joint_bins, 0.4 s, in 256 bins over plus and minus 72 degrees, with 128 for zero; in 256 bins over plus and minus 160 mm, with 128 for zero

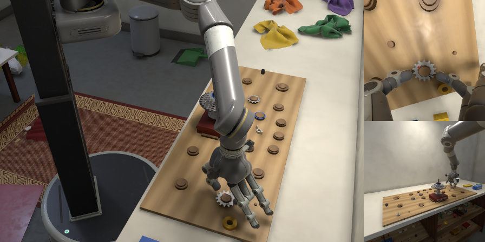R joints 31 93 -64 70 62 76 -59, 346 -596 39, 0 0 -100, 47 -88 0, 53, tips 0 -39 162, 30 125 157, 0 37 164, -30 125 157. Torso joints 912. Base. Camera 23 -1267 924, 21 74 -64, 96 -28 -1

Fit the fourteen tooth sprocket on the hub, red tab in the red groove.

128 129 128 127 128 127 129 89 128 128 128 128 128 128 128 128 128 128 128 128 128 128 128 128
